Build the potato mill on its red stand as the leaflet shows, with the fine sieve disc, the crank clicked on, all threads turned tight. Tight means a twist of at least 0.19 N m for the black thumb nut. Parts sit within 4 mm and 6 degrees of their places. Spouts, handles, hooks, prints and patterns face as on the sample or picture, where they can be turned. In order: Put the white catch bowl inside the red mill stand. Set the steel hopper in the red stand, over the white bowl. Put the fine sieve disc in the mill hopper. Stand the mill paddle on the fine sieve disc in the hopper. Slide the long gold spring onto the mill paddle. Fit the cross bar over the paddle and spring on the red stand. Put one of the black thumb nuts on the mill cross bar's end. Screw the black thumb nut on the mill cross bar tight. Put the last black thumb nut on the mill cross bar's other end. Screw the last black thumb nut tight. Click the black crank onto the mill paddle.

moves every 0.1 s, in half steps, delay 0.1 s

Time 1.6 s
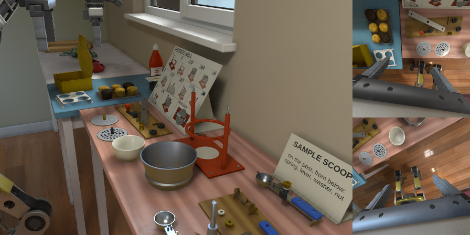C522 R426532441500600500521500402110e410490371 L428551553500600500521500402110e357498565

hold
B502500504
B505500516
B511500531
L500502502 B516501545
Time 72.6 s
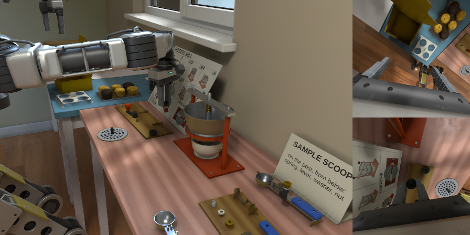C522 R493592509500600500441501420025e480533438 L369548602500600500575500434110e306507570

R552420465498446500500
R556424460498442500500
R561428458500440500500
R561434458500438500500
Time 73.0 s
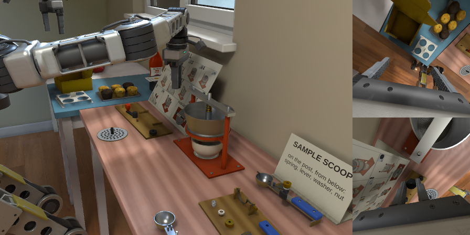C522 R504575501500600500475500403025e480527434 L369549602500600500575500434110e306507569

R558442460500440500500
R548470467498450500500
R535498475498464500500
R522518486500480498500
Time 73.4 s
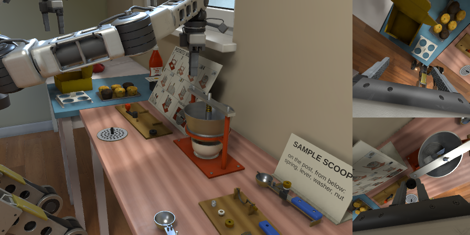C522 R516563493499600500516501401025e479524433 L369549602500600500575500434110e306507569

R511522495500492498500
R502516500
R500510500
hold
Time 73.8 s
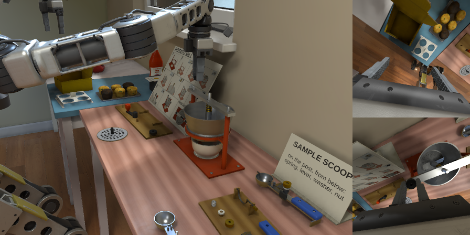C522 R519567491500600500526500403025e479526432 L369549602500600500575500434110e306507569

hold
hold
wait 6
R496500500
R492500499
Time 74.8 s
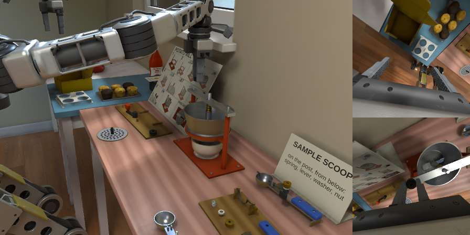C522 R519567491500600500525500403025e479526432 L369549602500600500575500434110e306507569

R490500497
R490500497
R492502497
R492504497
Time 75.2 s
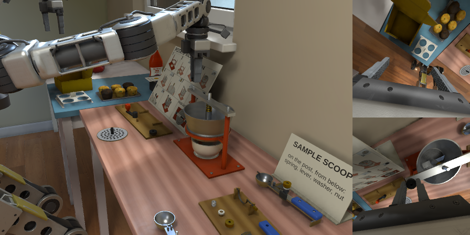C522 R517567490500600500525500403025e480526430 L369549602500600500575500434110e306507569

R492508497
R496510500
R498510500
R500510500
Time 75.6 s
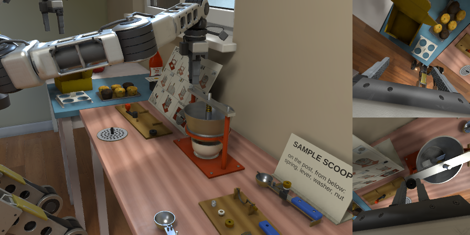C522 R516569490500600500525500403025e480527429 L369549602500600500575500434110e306507569

R500508500
R500508500
R500510500
R500512500
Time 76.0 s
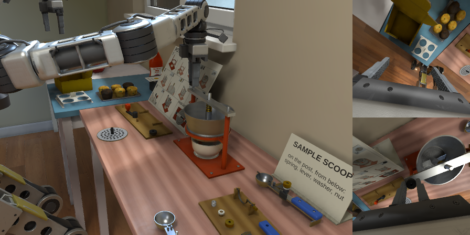C522 R516571490500600500525500403025e480527428 L369549602500600500575500434110e306507569

R500508500
hold
hold
R500500500500522500500
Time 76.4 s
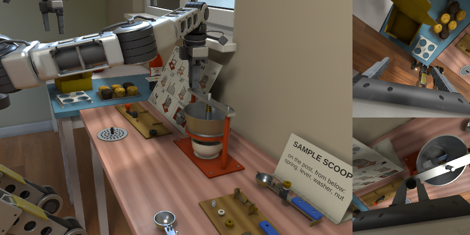C522 R516572490500600500525500403025e480528428 L369549602500600500575500434110e306507569

R500500500500546500500
R500500500500574500500
R500500500500598500500e498492498
R500500500500610500500
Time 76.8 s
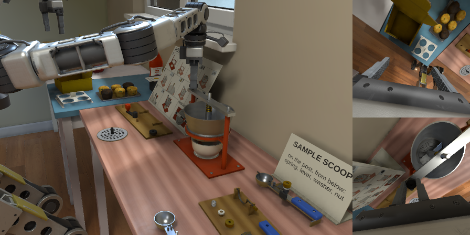C522 R516572490500600500484500401025e480528428 L369549602500600500575500434110e306507569

R500500500500612500500
R500500500500612500500
R500500500500612500500
R500500500500612500500
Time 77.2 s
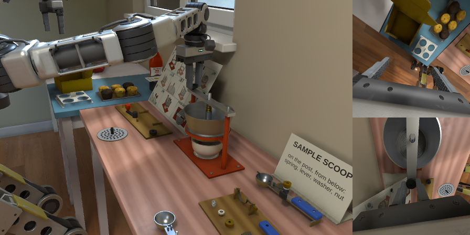C522 R516572490500600500417500445025e480527428 L369549602500600500575500434110e306507570

R500500500500612500500e496490498
R500500500500612500500
R500500500500612500500
R498500500500612500500
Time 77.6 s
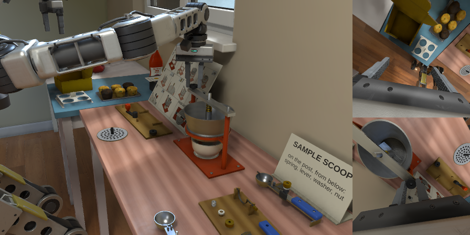C522 R516572490500600500403500524025e480526428 L369549602500600500575500434110e306507569

R498500500500612500500
R498500500498610500500
R498500500498610500500
R500500500500612500500e498488502
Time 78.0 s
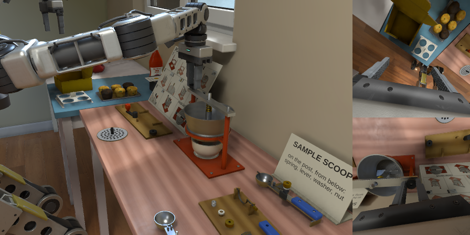C522 R516572490500600500452500588024e479525428 L369549602500600500575500434110e306507569

R500500500500612500500
R500500500500612500500
R500500500500612500500
R500500500500612500500
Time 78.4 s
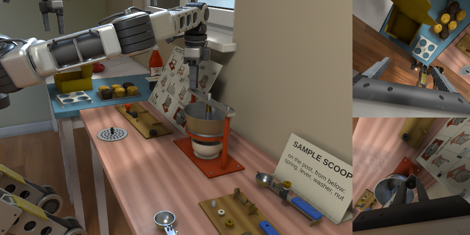C522 R516572490500600500532500595024e479523428 L369549602500600500575500434110e306507569

R500500500500612500500
R500500500500612500500
R498500500500608500500
R498500500500588500500e496488500
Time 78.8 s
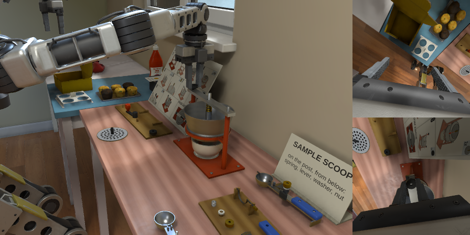C522 R516573490500600500591500540024e479522428 L369549602500600500575500434110e306507570

R498500500500562500513
R498500500500532500500
hold
hold
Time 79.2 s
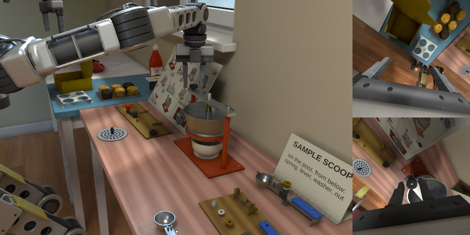C522 R515573490500600500600500503037e478521428 L369549602500600500575500434110e306507570

R502500500500496500500
R502500500500480500500
R500500500500458500500
R500500500500426500500
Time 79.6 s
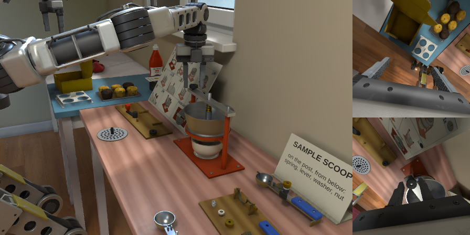C522 R516573490500600500599500513037e478521428 L369549602500600500575500434110e306507569

R500500500500402500500
R500500500500392500500
R500500500500390500500
R500500500500388500500
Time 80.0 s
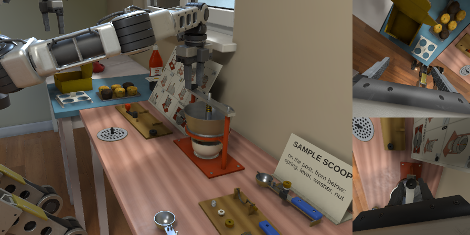C522 R516572490500600500566500575037e479523428 L369549602500600500575500434110e306507569

R500500500500388500500
R500500500500390500500
R500500500500390500500e500500500
R500500500500388500500
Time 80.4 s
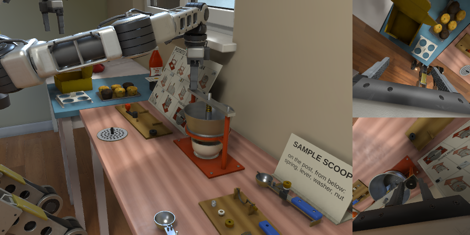C522 R516572490500600500490500600037e479524428 L369549602500600500575500434110e306507569

R500500500500388500500
R500500500500390500500
R500500500500390500500
R500500500500388500500
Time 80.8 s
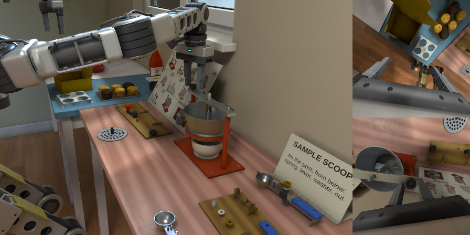C522 R516572490500600500420500560037e479525428 L369549602500600500575500434110e306507569

R500500500500388500500
R500500500500390500500
R500500500500390500500e498500496
R500502500500390500500
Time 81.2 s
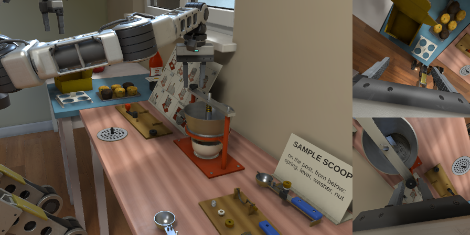C522 R516572490500600500402500483037e480527428 L369549602500600500575500434110e306507569

R500500500500388500500
R500500500500388502500
R500500500500390500500
R500500500500390500500
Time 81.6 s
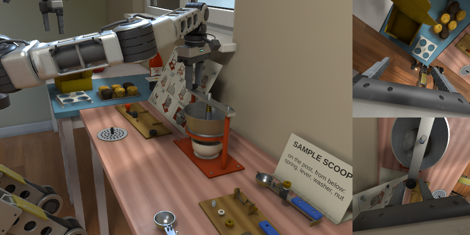C522 R516572490500600500446500416037e480527428 L369549602500600500575500434110e306507569

R500500500500388500500
R500500500500388500500e500498500
R500500500500394500462
R500500500500414500500
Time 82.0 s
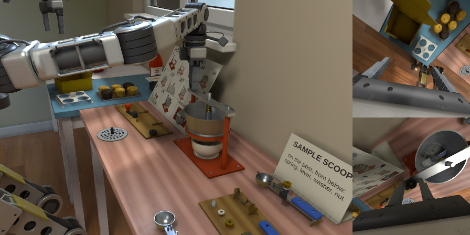C522 R516573490500600500525500403035e480528428 L369548602500600500575500434110e306507569

R500500500500440500500
R500500500500468500500
hold
hold
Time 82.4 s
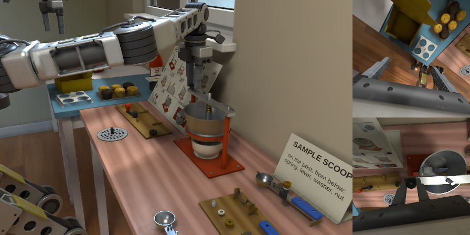C522 R516572490500600500559500419026e480528428 L369549602500600500575500434110e306507569

R500500502500522500500
R500500502500546500500
R500500500500574500500
R500500500500598500500
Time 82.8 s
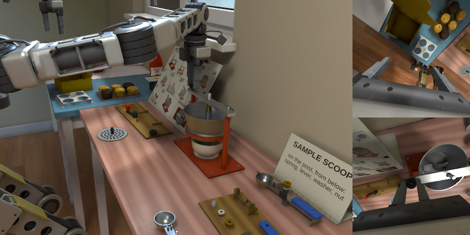C522 R516572490500600500539500408026e480528428 L369549602500600500575500434110e306507570

R500500500500608500500
R500500500500610500500e498492500
R500500500500610500500
R500500500500612500500
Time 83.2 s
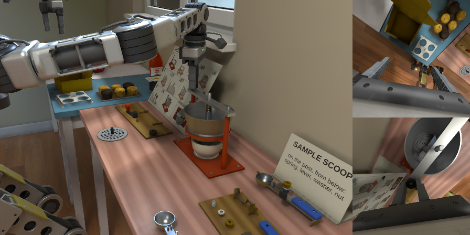C522 R516572490500600500461500408026e480528428 L369549602500600500575500434110e306507570

R500500500500612500500
R500500500500610500500
R500500500500610500500
R500500500500612500500e498492500
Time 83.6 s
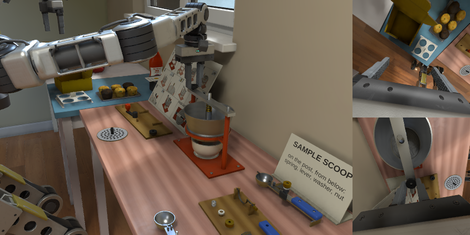C522 R516573490500600500406500465026e480527428 L369549602500600500575500434110e306507569

R500500500500612500500
R498500500500610500500
R498500500500610500500
R498502500500612500500
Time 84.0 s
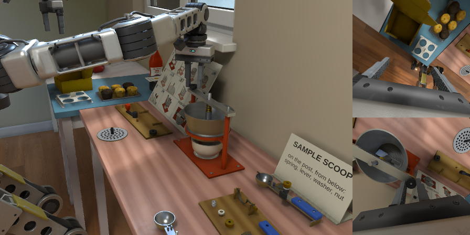C522 R516573490500600500411500545026e480526428 L369549602500600500575500434110e306507569

R498502500500612500500e498490500
R498502500500606500500
R498502500500580500500
R498500500500552500500
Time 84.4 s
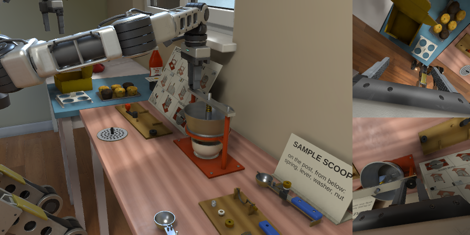C522 R516573490500600500469500595026e479524428 L369549602500600500575500434110e306507570

R498500500500538500500
R498500500500536500500
R498502500500536500500
R498502500500542500500
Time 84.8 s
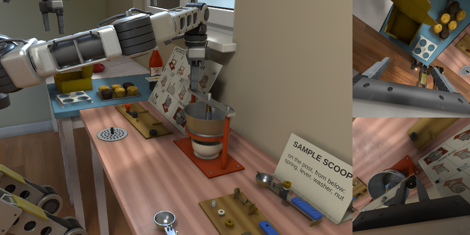C522 R516573490500600500499500600026e479524428 L369549602500600500575500434110e306507570

R498502500500566500500
R498502500500594500500
R498502500500608502500
R498502500500610502500e496490502
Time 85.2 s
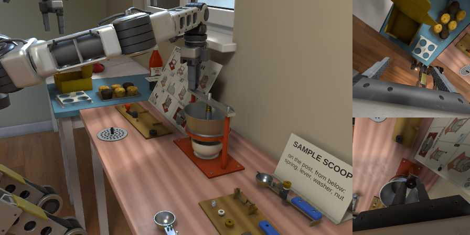C522 R516573490500600500552500585026e479523428 L369549602500600500575500434110e306507570

R498502502500610500500
R498502502500606500500
R498502502500586500500
R498502502500560500512
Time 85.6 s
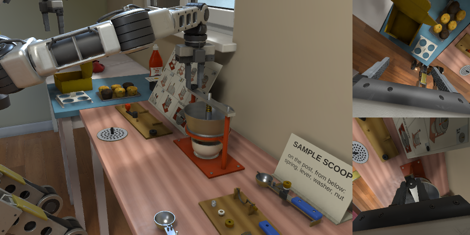C522 R516573490500600500597500524026e478522428 L369548602500600500575500434110e306507569

R498502502500532500500
R500500500
hold
R502498500500496500500
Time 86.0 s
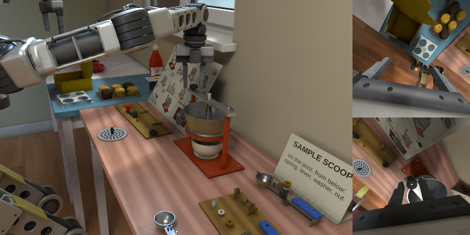C522 R516573490500600500600500503038e478521428 L369549602500600500575500434110e306507569

R502500500500480500500
R500500500500456500500
R500500498500426500500
R500500500500402500500
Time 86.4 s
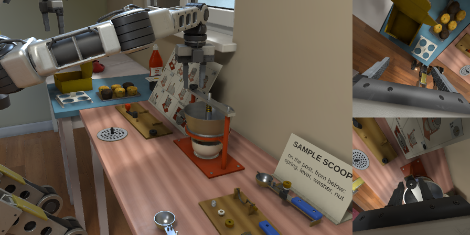C522 R516573490500600500597500526038e478522428 L369549602500600500575500434110e306507569

R500502500500392500500
R500500500500390500500
R500500500500390500500e502500502
R500500500500388500500
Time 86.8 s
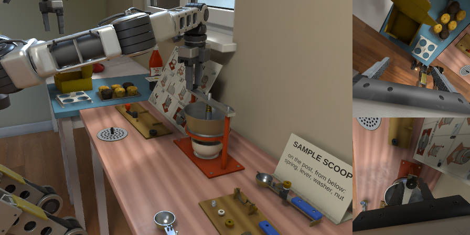C522 R516573490500600500549500587038e479524428 L369549602500600500575500434110e306507569

R500500500500388500500
R500500500500390500500
R500500500500390500500
R500500500500388500500
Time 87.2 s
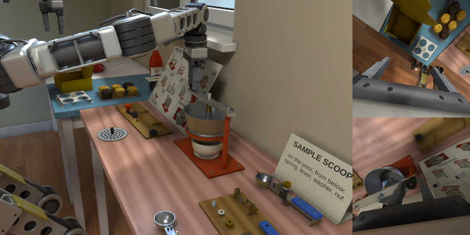C522 R516573490500600500470500595038e479524428 L369549602500600500575500434110e306507569

R500500500500388500500
R500500500500390500500
R500500500500390500500e500500500
R500500500500390500500
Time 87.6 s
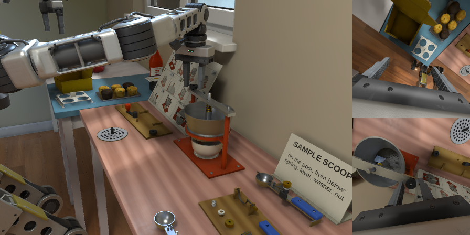C522 R516573490500600500409500542038e480526428 L369549602500600500575500434110e306507570

R500500500500388500500
R500500500500388500500
R500500500500390500500
R500500500500390500500
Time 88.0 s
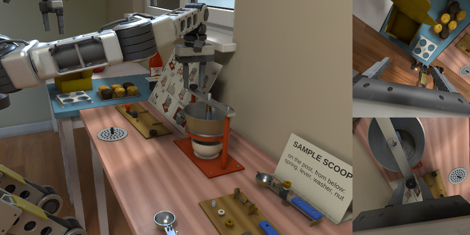C522 R516573490500600500407500462038e480527428 L369549602500600500575500434110e306507569

R500500500500388500500
R500500500500388500500
R500500500500390500500e500498500
R500500500500390500500
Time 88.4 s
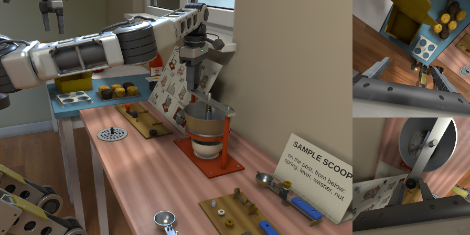C522 R516573490500600500465500406038e480528428 L369549602500600500575500434110e306507569

R500500500500390500500
R500502500500396500462
R500500500500428500500
R500500500498462500500
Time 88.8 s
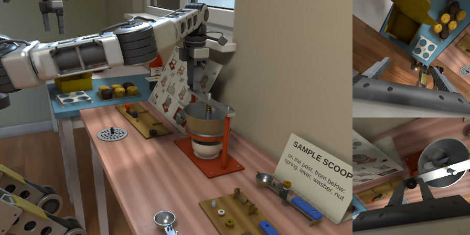C522 R516573490500600500539500408026e480528428 L369549602500600500575500434110e306507569

R500500500500480500500
R500500500500484500500
R500500500500484500500
R500500502500484500500
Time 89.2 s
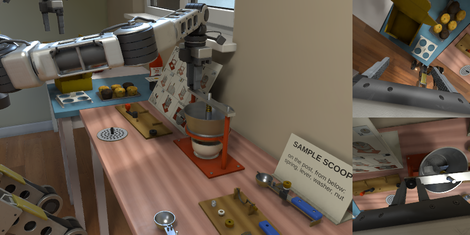C522 R516573490500600500554500416026e480529428 L369549602500600500575500434110e306507570

hold
R500500500500496500500
hold
hold
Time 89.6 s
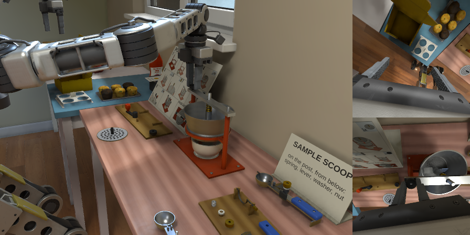C522 R516573490500600500559500419026e480529428 L369549602500600500575500434110e306507569

R500500502500522500500
R500500502500546500500
R500500502500574500500
R500500500500598500500e498490500
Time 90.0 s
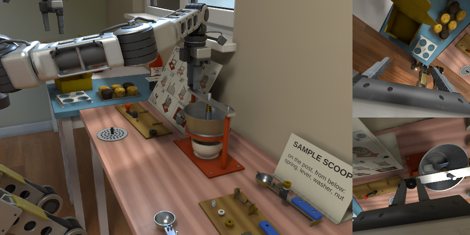C522 R516573490500600500539500408026e480529428 L369549602500600500575500434110e306507569

R500500500500608500500
R500500500500610500500
R500500500500612500500
R500498500500612500500
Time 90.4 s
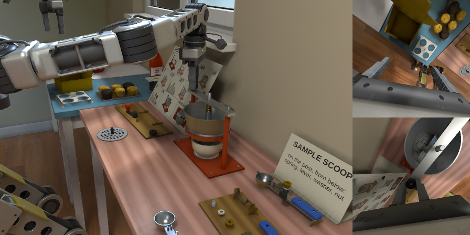C522 R516573490500600500462500408026e480528428 L369549602500600500575500434110e306507569

R500498500500610500500
R500498500500610500500
R500498500500612500500
R500498500500612500500e498490500
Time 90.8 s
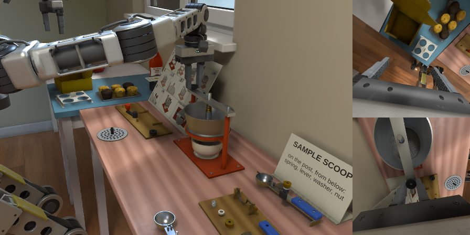C522 R516573490500600500406500465026e480527428 L369549602500600500575500434110e306507569

R500498500500610500500
R498498500500610500500
R498498500500612500500
R498498500500612500500
